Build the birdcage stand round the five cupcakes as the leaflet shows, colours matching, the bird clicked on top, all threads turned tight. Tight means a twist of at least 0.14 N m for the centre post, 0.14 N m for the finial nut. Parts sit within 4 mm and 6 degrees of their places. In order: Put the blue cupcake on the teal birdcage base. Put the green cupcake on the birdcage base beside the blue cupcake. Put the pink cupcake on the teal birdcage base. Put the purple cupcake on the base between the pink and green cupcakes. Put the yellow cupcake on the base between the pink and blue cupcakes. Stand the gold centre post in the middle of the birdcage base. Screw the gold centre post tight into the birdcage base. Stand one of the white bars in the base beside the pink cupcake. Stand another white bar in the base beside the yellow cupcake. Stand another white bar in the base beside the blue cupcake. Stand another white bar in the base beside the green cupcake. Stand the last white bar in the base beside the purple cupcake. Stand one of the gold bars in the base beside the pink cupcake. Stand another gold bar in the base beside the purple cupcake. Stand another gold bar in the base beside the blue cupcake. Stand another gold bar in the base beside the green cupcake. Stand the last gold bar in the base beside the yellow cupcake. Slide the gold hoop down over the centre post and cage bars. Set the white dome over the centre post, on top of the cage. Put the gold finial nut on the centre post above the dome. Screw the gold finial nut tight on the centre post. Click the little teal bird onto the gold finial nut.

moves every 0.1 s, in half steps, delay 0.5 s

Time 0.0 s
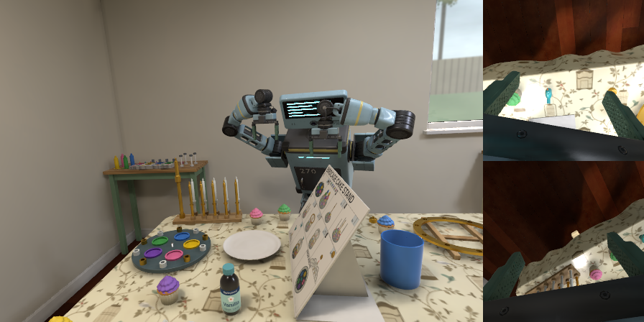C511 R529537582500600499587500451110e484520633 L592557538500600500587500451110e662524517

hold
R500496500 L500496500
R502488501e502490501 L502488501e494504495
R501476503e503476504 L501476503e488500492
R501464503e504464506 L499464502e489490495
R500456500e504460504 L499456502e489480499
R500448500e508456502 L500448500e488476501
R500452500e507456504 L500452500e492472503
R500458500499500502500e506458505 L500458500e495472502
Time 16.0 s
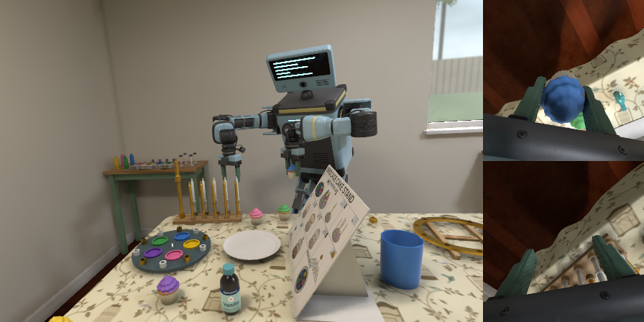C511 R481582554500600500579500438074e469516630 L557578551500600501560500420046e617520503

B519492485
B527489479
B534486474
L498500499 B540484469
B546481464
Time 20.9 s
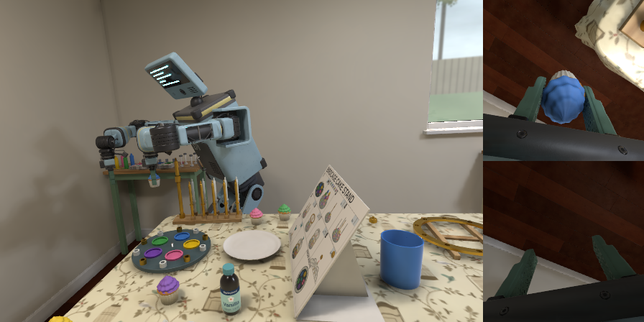C511 R318582580500600500554500416074e331516656 L389578553500600501530500405046e429520487

B532472578
B533471580
B534469582
B535469583
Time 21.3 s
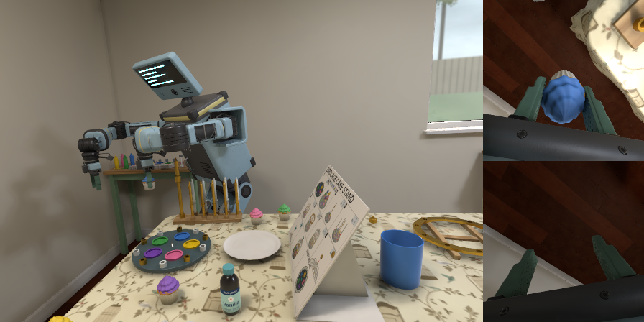C511 R311582554500600500570500429074e309516631 L386578541500600501549500413046e439520485

B535469585
B536469586
B536468587
B536468587
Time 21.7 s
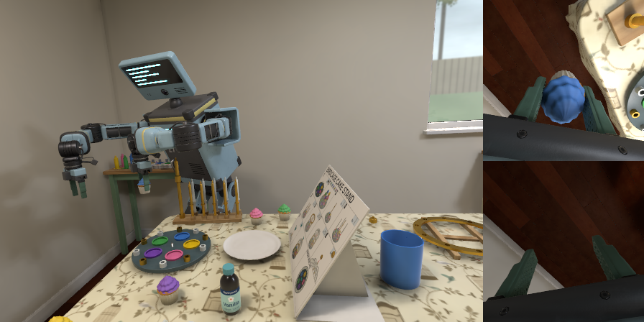C511 R310582526500600500584500445074e294516605 L386578529500600501566500425046e448520485

B536469587
B536469587
B536469586
B535468586
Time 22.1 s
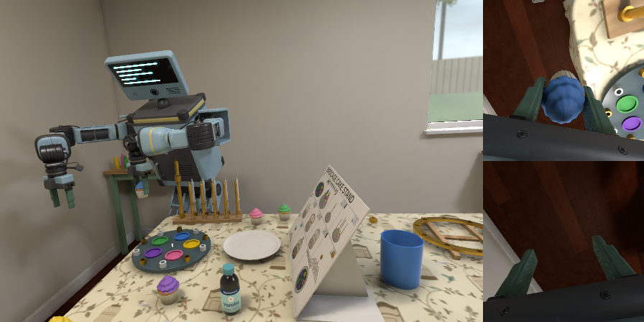C511 R318582488500600500596500471074e279516554 L390578513500600500585500447046e463520489

B535469584
B534470583
B533470581
B532471579
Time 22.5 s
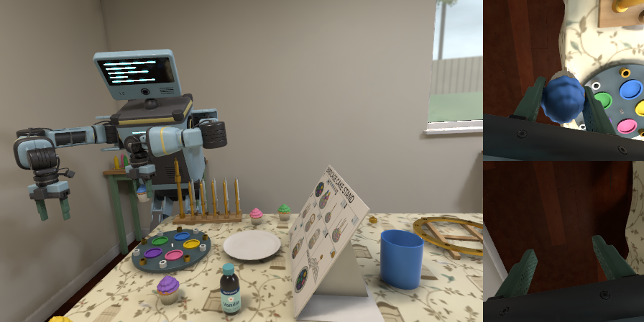C511 R332582461500600500600500494074e278516522 L396578501500600500595500468046e472520494

B531472576
B531473574
B529474570
B528475567
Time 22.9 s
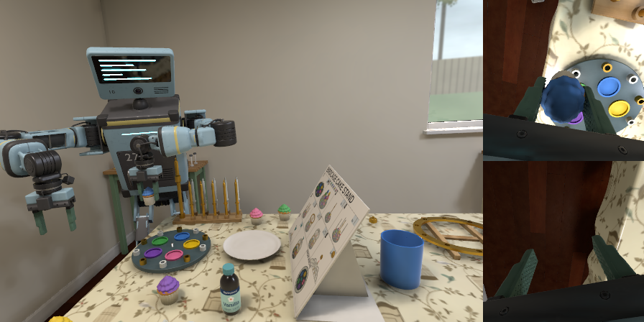C511 R353582435500600500598500519074e287516481 L406578491500600500600500492046e481520502

B526476563
B524477560
B522479556
B520481552
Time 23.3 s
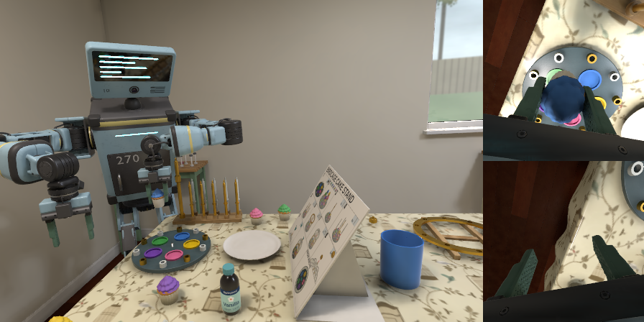C511 R381582416500600500590500543074e308516439 L418578482499600500598500518046e488520514

B519482547
B517484543
B515486538
B513487533
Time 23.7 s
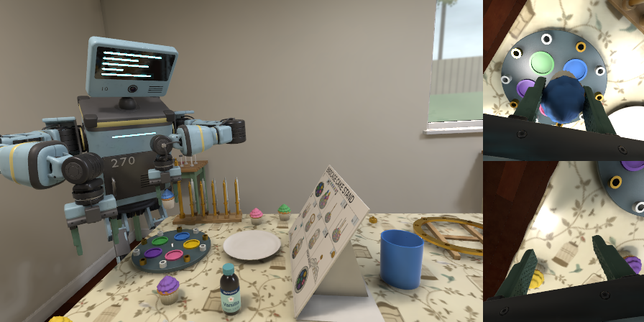C511 R401582407500600500582500557074e323516421 L426578479499600500594500533046e490520521

B511489528
B509491523
B507493517
B505495512
